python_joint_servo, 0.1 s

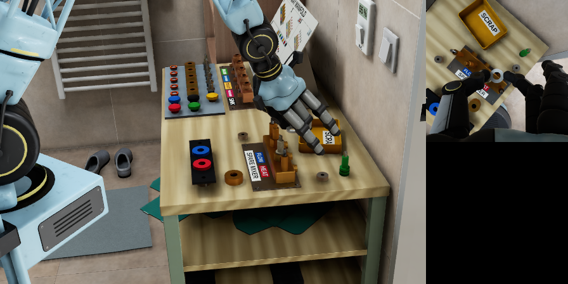R joints 30 26 8 124 22 5 57, 661 -236 132, 43 -9 -90, -22 -97 -1, 26, tips 0 -26 176, 30 99 174, 0 23 178, -30 100 175. Torso joints 485. Camera -374 -780 724, 70 53 -47, 58 -82 -6
arm.servo_j([0.526, 0.453, 0.134, 2.163, 0.387, 0.087, 1.002])
arm.gripper.move(0.026)
arm.move_thumb(0.000, -0.026, 0.176)
arm.move_index(0.030, 0.099, 0.174)
arm.move_middle(0.000, 0.023, 0.178)
arm.move_ring(-0.030, 0.100, 0.175)
torso.move(0.485)

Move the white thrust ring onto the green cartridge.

arm.servo_j([0.359, 0.512, -0.084, 2.073, 0.314, 0.107, 1.284])
arm.gripper.move(0.011)
arm.move_thumb(0.000, -0.019, 0.174)
arm.move_index(0.030, 0.095, 0.176)
arm.move_middle(0.000, 0.013, 0.174)
arm.move_ring(-0.030, 0.098, 0.175)
